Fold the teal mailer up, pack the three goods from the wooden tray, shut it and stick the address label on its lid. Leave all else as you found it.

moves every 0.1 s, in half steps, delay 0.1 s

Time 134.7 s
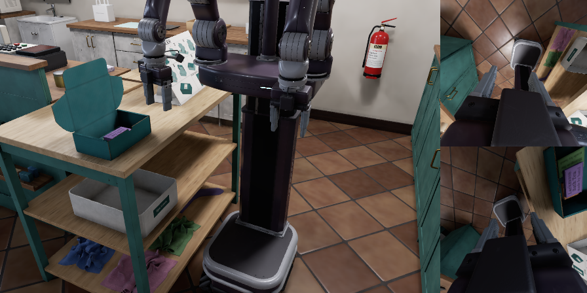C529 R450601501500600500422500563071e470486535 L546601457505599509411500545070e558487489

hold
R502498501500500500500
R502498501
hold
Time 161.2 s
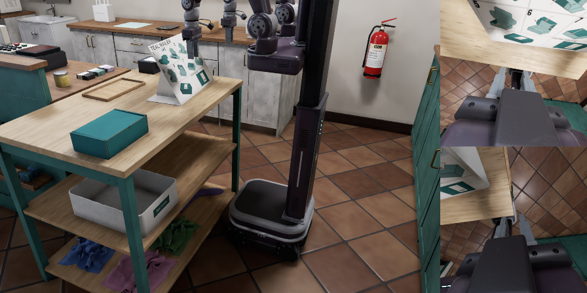C529 R512599731500600500538500592026e549487710 L467596639500600500542500591035e508486621

R489502512505496503500
R464508533512486511500
R433514563521474519500
R401520592529462528500
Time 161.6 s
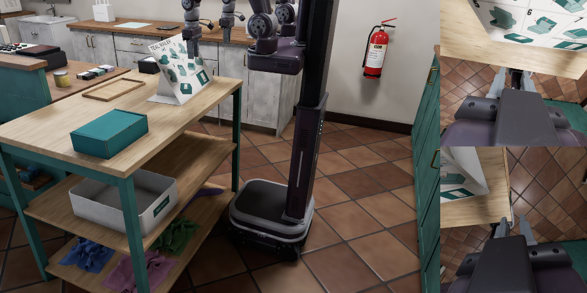C529 R506601736494600505532497595026e548488711 L467596639500600500542500591035e508486621

R374520612541452536500
R352516623550442543500
R337508623558434546500
R333498615567428547500
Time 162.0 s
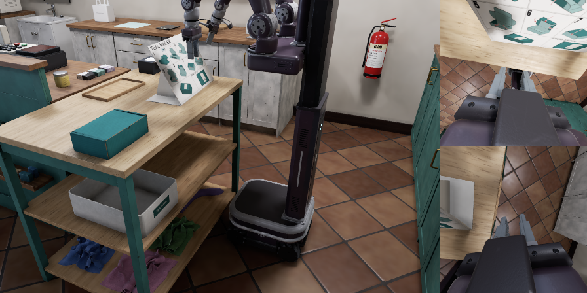C529 R473606763458586528494466594026e534502723 L467596639500600500542500591035e508486621

R341488596572426551500
R360482570575426553500
R385480539574430552500
R413482509570438550500e473606552 Le498502499
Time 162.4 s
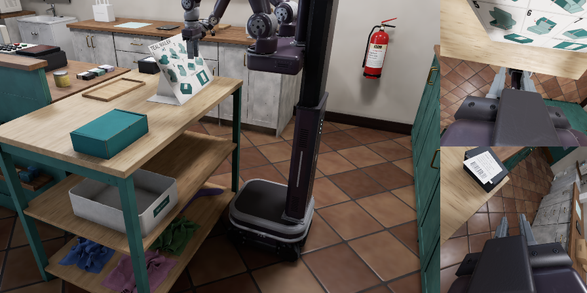C529 R444604778421553530473425560026e527517732 L467596639500600500542500591035e508486621

R440484487566446549500
R467488474555454546500
R488492469544464538500
R501494471532474530500
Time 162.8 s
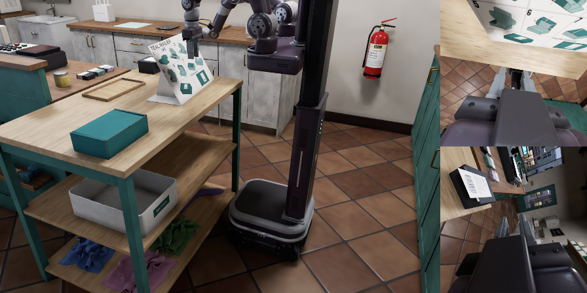C529 R432602775401514510488402514026e523538741 L467596639500600500542500591035e509486621

R505496479522482521500
R504498488511490512500
R502498494
hold
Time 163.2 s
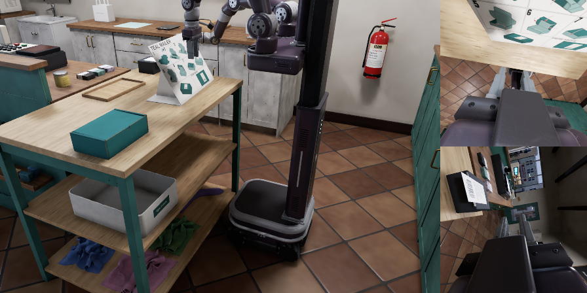C529 R432601772400500500500400500026e523547743 L467596639500600500542500591035e509486621

R502498497
hold
R501502498 L501504498
R501516498e499518502 L501516498e496518502
R501532498e499534502 L501532498e496534502
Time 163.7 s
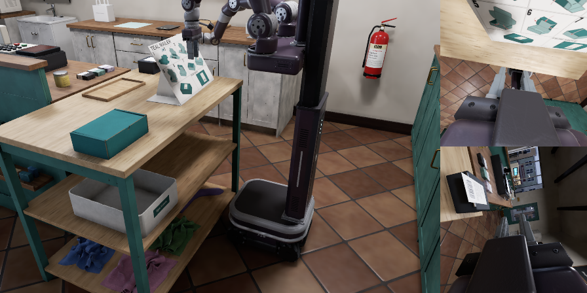C529 R432602772400500500500400500026e523548743 L467597639500600500542500591035e508486621

R503544500e500546500 L501544498e495542504
R501542498e500546500 L501544498e493542503
R502538497e500542500 L504540498e496540502
R502530497e500534500 L504532498e500536500
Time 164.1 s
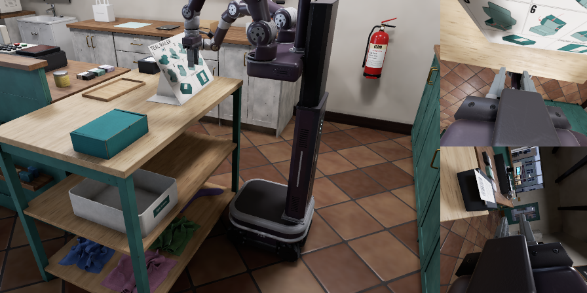C529 R432613772400500500500400500026e523558744 L467607639500600500542500591035e507496621

R503516500e500522500 L501518498e507530497
hold
R501498498
hold
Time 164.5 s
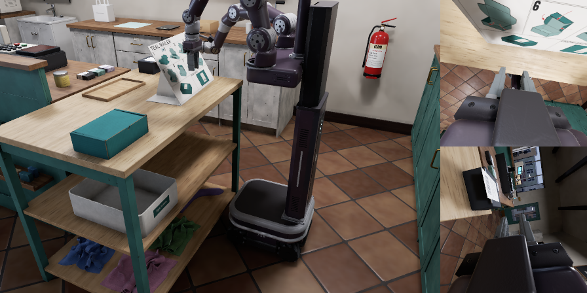C529 R432615772400500500500400500026e523561744 L467610639500600500542500591035e509500621

hold
R499502492
R483516468500498500500
R463532442
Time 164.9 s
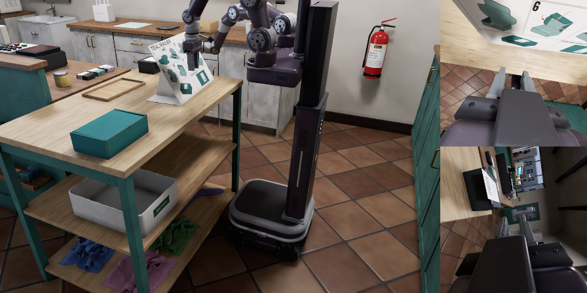C529 R432616771400500500500400500026e523561743 L467610639500600500542500591035e508499621

R452540429501496498500
R452542429
R456544444502498501500
R461546462
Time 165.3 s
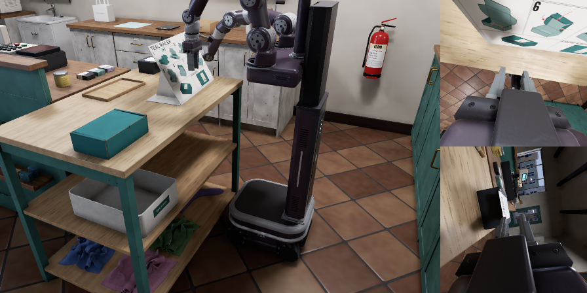C529 R422625757400501497499400500026e517569736 L467610639500600500542500591035e508499621

R459530481
R457510492
R460498498
R467496499
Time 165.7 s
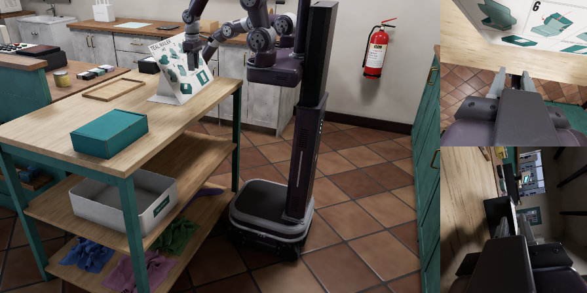C529 R412630753400500497500400500026e514581731 L467610639500600500542500591035e508499621

R483494500
hold
hold
R503498500500500500474
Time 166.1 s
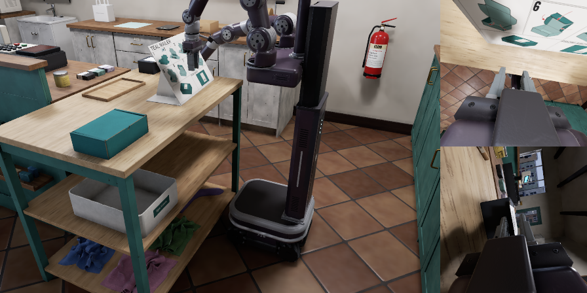C529 R409630753400500497500400499026e513585729 L467610639500600500542500591035e508499621

hold
hold
hold
hold
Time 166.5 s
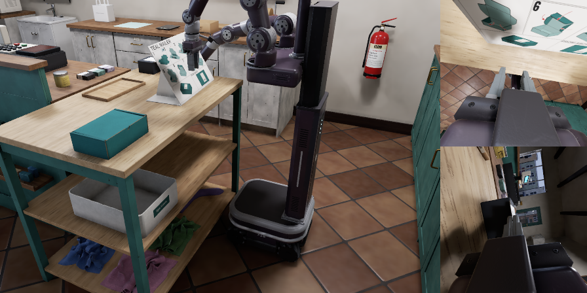C529 R409630753400500497500400500000e514586729 L467610639500600500542500591035e508499621

hold
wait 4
R500498500
hold
hold
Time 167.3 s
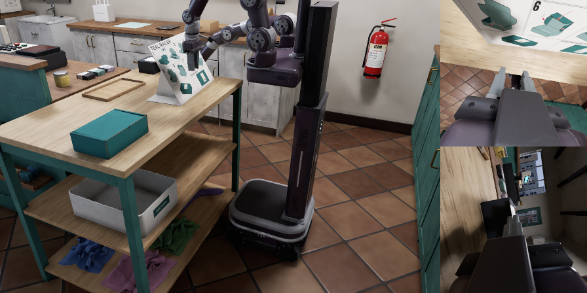C529 R409630753400500497500400500000e514586729 L467610639500600500542500591035e508499621

hold
R512474501
R528454502
R553448508 L504498498
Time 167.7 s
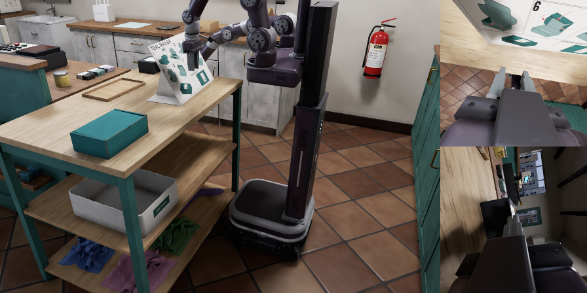C529 R410627753400500497500400500000e513578731 L467610639500600500542500591035e508499621

R570452515
R582458523
R589464526
R596466524
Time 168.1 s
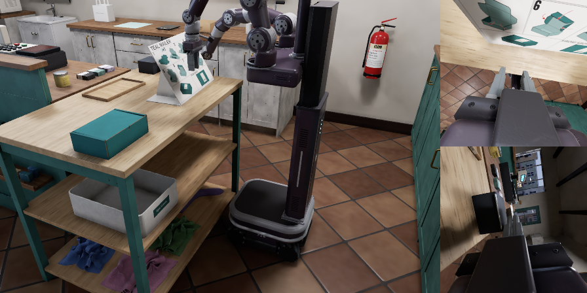C529 R423619757400500498500400500000e517564735 L467610639500600500542500591035e508499621

R596466516
R596468502
R598470486500496500500
R596472472
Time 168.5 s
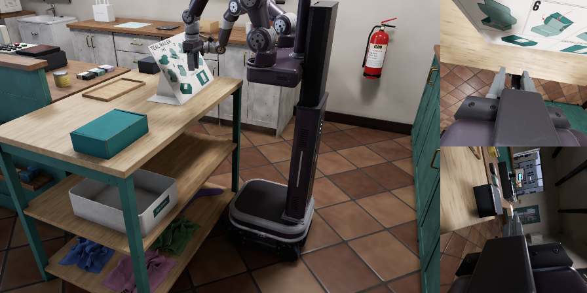C529 R443612761400501498499400500000e526551741 L467610639500600500542500591035e508500621

R596472465
R594472464499496502500
R594472464
R595474462500496503500
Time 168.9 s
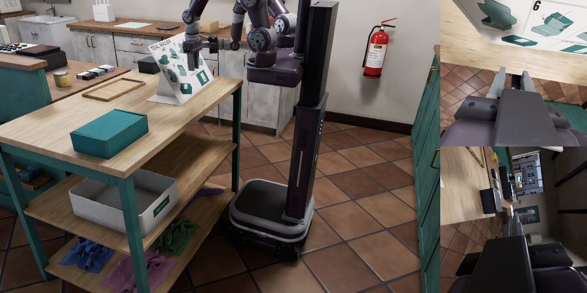C529 R464607755400501497499400500000e535540743 L467610639500600500542500591035e508500621

R595474462500496503500
R592476460500494500500
R587478456500494500500e550476516 Le500502500
R584478457500494503500
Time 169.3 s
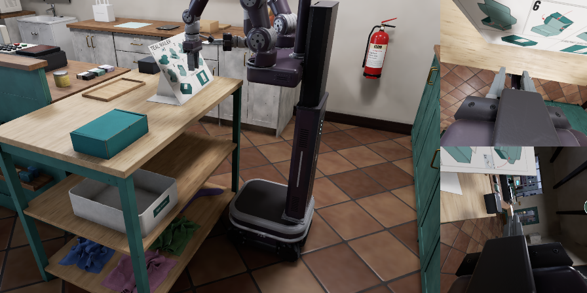C529 R486601746400501494499400500000e549531746 L467610639500600500542500591035e508500621

R583478456500494503500
R583480456
R584480454499494502500
R582480453499494502500
